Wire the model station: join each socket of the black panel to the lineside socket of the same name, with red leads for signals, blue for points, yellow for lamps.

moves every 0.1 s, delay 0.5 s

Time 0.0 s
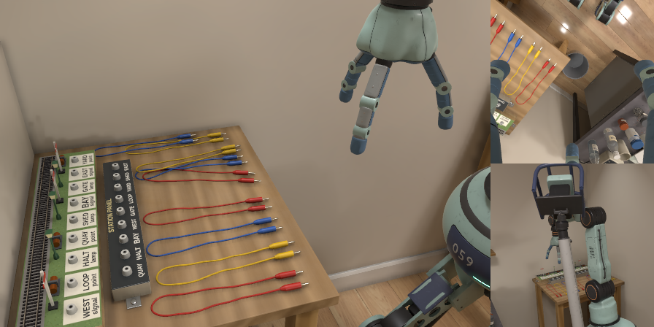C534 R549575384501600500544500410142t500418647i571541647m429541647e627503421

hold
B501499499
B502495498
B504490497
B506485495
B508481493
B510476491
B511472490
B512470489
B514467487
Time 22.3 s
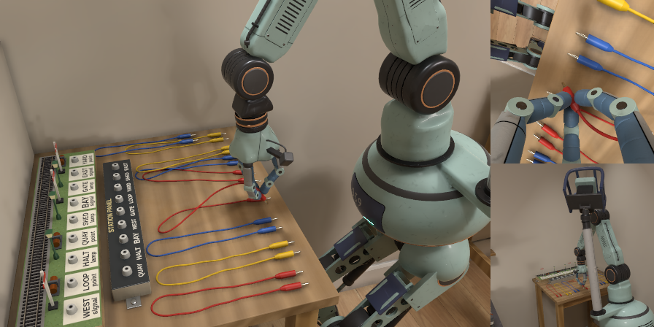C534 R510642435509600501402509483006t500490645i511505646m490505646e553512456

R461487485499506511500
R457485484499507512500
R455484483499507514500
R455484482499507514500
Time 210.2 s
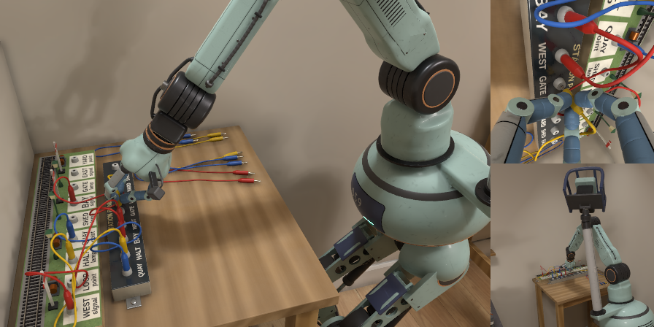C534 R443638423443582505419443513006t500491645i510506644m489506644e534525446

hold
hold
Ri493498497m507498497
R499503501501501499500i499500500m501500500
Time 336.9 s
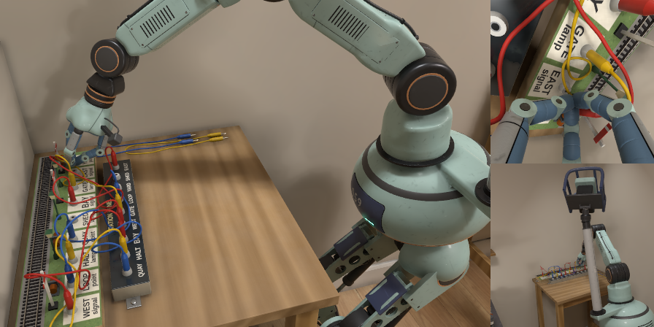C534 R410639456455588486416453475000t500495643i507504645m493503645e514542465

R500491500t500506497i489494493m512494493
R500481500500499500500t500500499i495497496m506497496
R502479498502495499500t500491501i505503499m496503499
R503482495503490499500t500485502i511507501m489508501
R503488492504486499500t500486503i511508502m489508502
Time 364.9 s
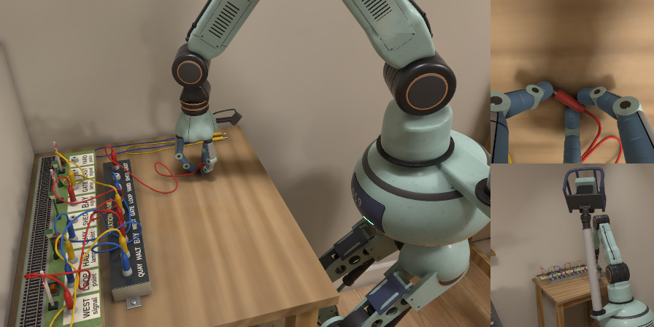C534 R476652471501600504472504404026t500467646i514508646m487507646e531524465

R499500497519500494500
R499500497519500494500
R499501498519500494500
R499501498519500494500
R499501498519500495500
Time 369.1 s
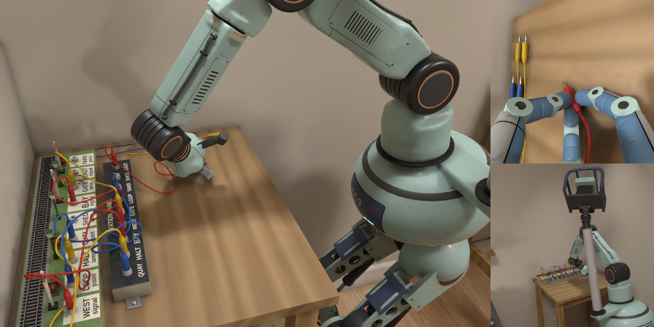C534 R476652470520571567480570432006t500490645i512506646m491504646e518542446

R501495504485500504500
R502494505485500505500
R502493506485500505500
R501491506484500505500
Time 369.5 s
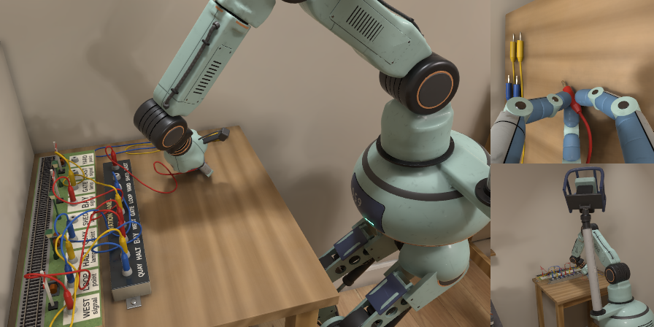C534 R476651470518577560478563426006t500490645i512506646m491504645e519539448

R501488506483500505500
R502486505483500505500
R502486504482500505500
R500489503486500504500
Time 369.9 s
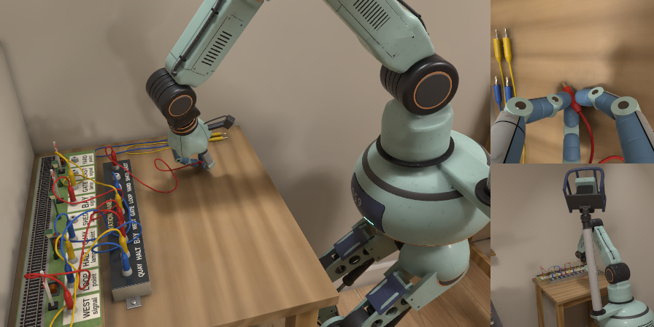C534 R477649472513590542474544414006t500490645i512506646m491504645e526530455

R499494501493500502500
hold
hold
hold
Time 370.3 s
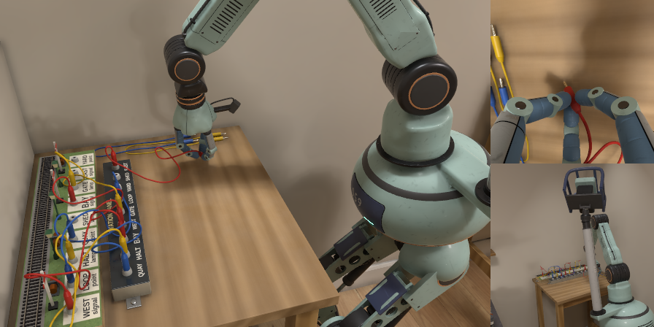C534 R477644473506598517472518406006t500490645i512506646m491504645e534522462

R490490504497506501500
R479480506495511503500
R474475508494514504500
R472473508493515505500
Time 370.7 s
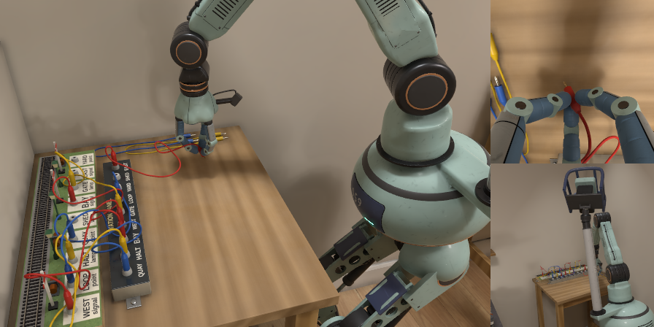C534 R477642473503600508472508404006t500490645i512506646m491504645e537519465

R470473507492515505500m513496493
R468474506493516506500
R467478503494516506500
R465480500494516506500
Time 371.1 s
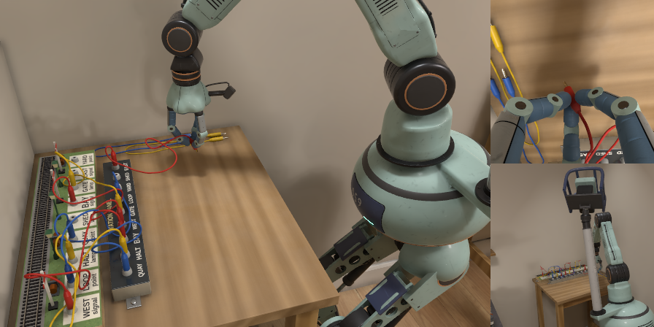C534 R472638474501600504463504407006t500490645i512506646m491504645e537519467

R463485497494515507500
R462490494494515508500t500505498i486494492
R462495490495515508500
R462498487495516508500t500507496i487494493m512494493
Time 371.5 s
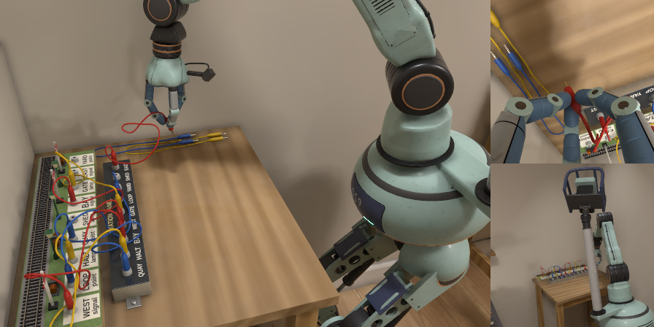C534 R457625477492599492440489420006t500490645i512506646m491504645e537520470

R462500484496516509500
R463501482497515509500t500507496
R466500479497515509500
R468501476497515509500
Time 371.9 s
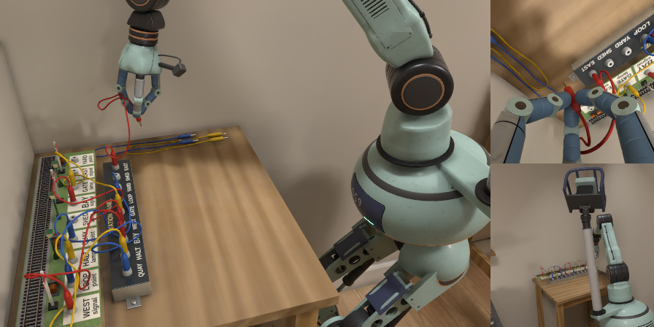C534 R440619475480597487425476438006t500490645i512505645m491504645e532523471

R469508474498511507500
R471516475499506504500
R482523484500502502500
R493527493
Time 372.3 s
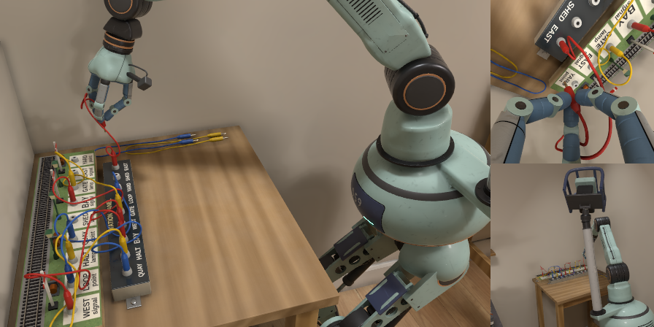C534 R423619467466593488416464459006t500490645i512506645m491504645e526528469

R500525498
R501519500
R500510500
hold
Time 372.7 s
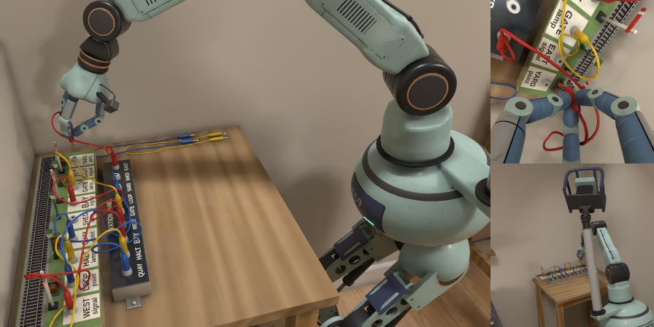C534 R410623457457590491414457472006t500490645i512506645m491504645e519535465

hold
hold
R501503500501500500500
R501507499502500500500
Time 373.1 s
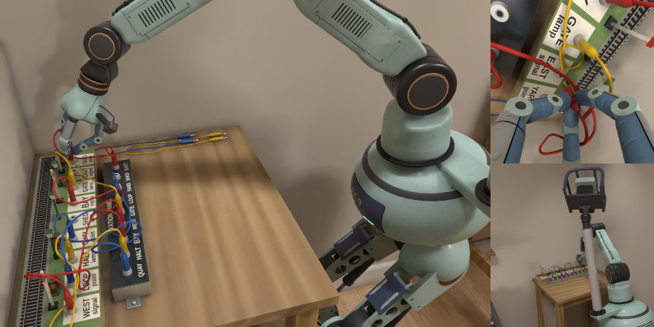C534 R410633456457590492415456472006t500490645i512506645m491504645e516540464

R501507499
R500505500
R499503501
hold
R498501501
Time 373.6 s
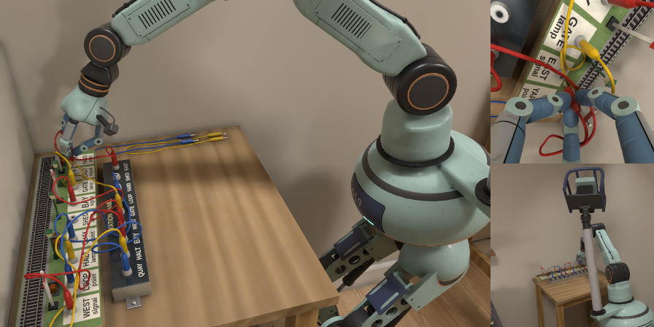C534 R410633456456590492415456472006t500490645i512506645m491504645e515540463

R498502501
R500502500
R501502499
hold
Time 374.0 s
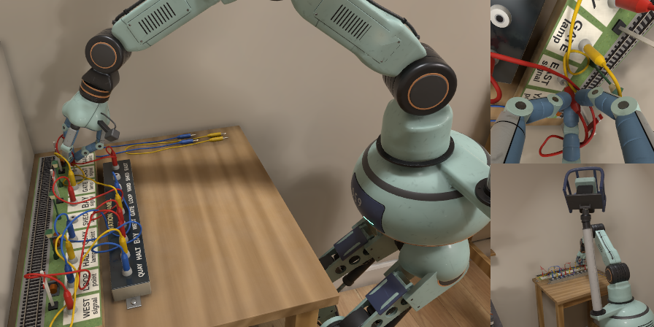C534 R410636456456590493415456471006t500490645i512506645m491504645e515541463

hold
hold
R500502500
R500504500
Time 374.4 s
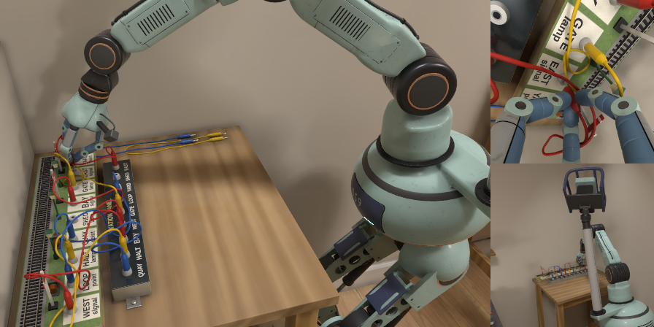C534 R409637456456590493415456471006t500490645i512506645m491504645e514542463

R500505500
R500505500
hold
hold
R500504500t500509496i484491491m516492491
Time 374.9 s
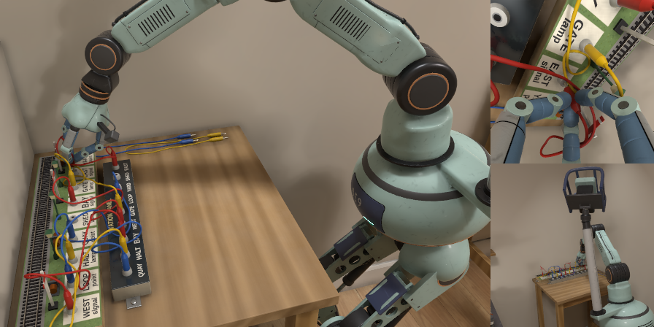C534 R409637456456590493415456471006t500490644i512506645m491504645e514542463

Rt500516490i475486482m524487482
Rt500519488i472484478m528485478
Rt500519488i471484478m528485477
hold
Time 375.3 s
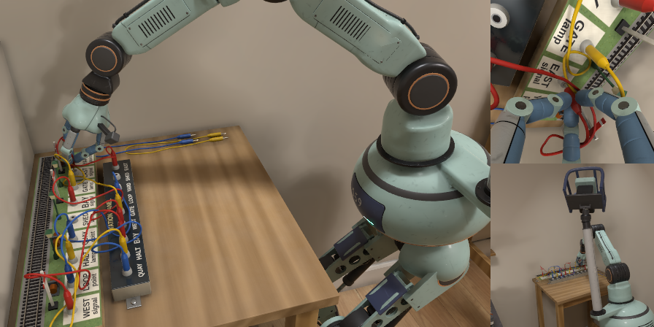C534 R409637456456589493415456471006t500491644i512506645m491504645e514542463

R500504500
R500504500m527490479
R500505500
R500506500
hold
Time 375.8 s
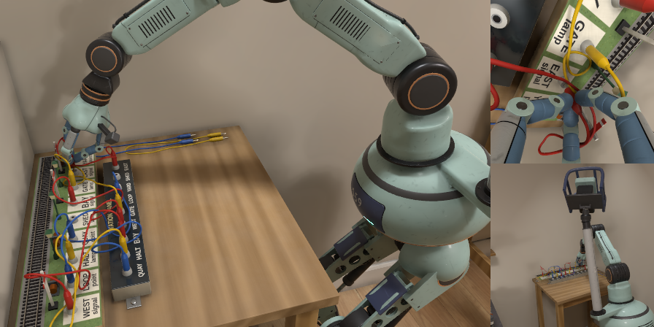C534 R409638456456590493415456471003t500493643i511506645m491502645e514542463

hold
hold
hold
hold
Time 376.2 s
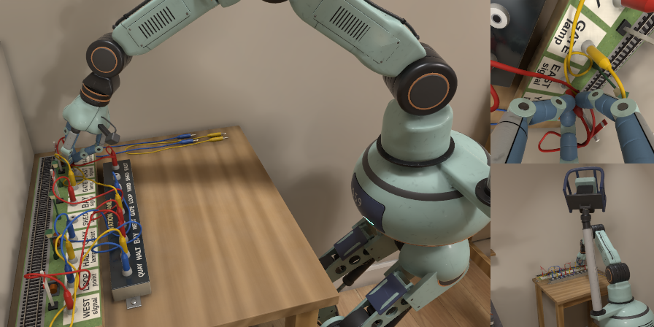C534 R409638456456589493415456471001t500495642i509507645m490499644e514542463

R500504499m528488479
R500503499t500510494i479485484m523491484
R499502499t500501500i492492495m511498495
R498501500t500491504i504499501m499506501
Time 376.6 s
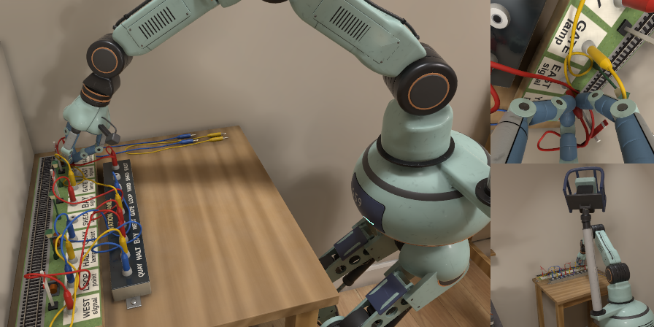C534 R409638456456589493415456471001t500496642i508508645m490499644e514542463

R498501500t500490504i506500502m496508502
R498501500i507503503m496508502
Ri505502502m498506502
R499499500i502501501
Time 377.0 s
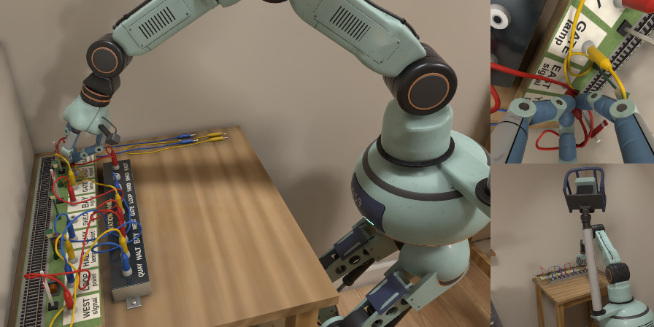C534 R410638456456590493415456471001t500496642i507507644m489498644e514542463

Rm501502500
hold
hold
R500500500499500499500t500498500i501501500m499501500
